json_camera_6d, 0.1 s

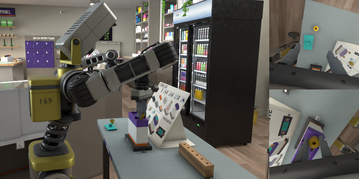R 33 116 1223, -1 99 16, -58 12 -80, 27. L -134 1 1583, -1 99 16, 97 -3 24, 72. Base. Camera 479, 1 -99 -16
{"right": {"position": [0.033, 0.116, 1.223], "rotation": [0.812, 0.098, -0.575, -0.583, 0.122, -0.803], "gripper": 0.027}, "left": {"position": [-0.134, 0.001, 1.583], "rotation": [-0.240, -0.157, 0.958, 0.971, -0.032, 0.238], "gripper": 0.072}, "base": [0.000, 0.000, 0.000]}

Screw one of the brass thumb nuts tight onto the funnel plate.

{"right": {"position": [0.032, 0.114, 1.224], "rotation": [0.459, 0.144, -0.877, -0.888, 0.063, -0.455], "gripper": 0.019}, "left": {"position": [-0.134, 0.001, 1.583], "rotation": [-0.240, -0.157, 0.958, 0.971, -0.032, 0.238], "gripper": 0.072}, "base": [0.000, 0.000, 0.000]}
